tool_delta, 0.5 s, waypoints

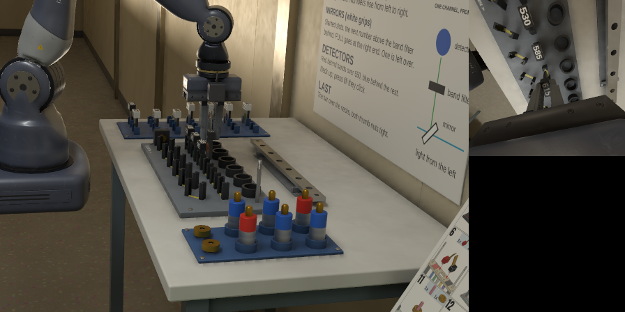R -25 399 1453, 1 100 0, 96 -1 27, 15. Base. Camera 505, 2 29 96, 100 -6 0

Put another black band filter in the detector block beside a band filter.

R501500505500500500485 B500500500
